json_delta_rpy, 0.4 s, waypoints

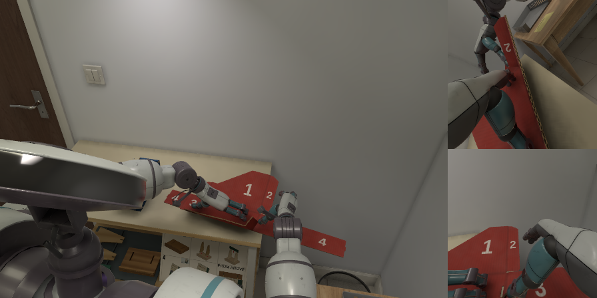R 780 -160 877, 40 49 -77, 90 -35 24, 119, tips 22 -10 152, 30 130 154, 6 130 154. L 737 40 817, 30 1 -95, -5 100 -1, 119, tips 21 45 130, 29 -162 129, 4 -157 133. Base. Camera -171 -314 1913, 74 27 -62, 34 -94 0

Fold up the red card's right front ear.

{"right": {"position": {"x": 34.4, "y": -25.7, "z": -10.5}, "rotation": {"roll": 6.5, "pitch": 5.0, "yaw": 16.7}, "thumb": {"thumb_x": 0.1, "thumb_y": -3.3, "thumb_z": 0.6}, "index": {"index_x": 0.0, "index_y": -0.2, "index_z": 0.1}, "middle": {"middle_x": -0.1, "middle_y": -0.1, "middle_z": 0.1}}, "left": {"position": {"x": -0.1, "y": 2.8, "z": -17.3}, "rotation": {"roll": 1.7, "pitch": 0.6, "yaw": -0.2}, "thumb": {"thumb_x": 1.8, "thumb_y": -5.9, "thumb_z": 4.9}, "index": {"index_x": 3.4, "index_y": 6.1, "index_z": 5.0}, "middle": {"middle_x": 3.8, "middle_y": 4.1, "middle_z": 2.0}}, "base": {"forward": -0.1, "left": -0.1, "turn_left": 0.0}}
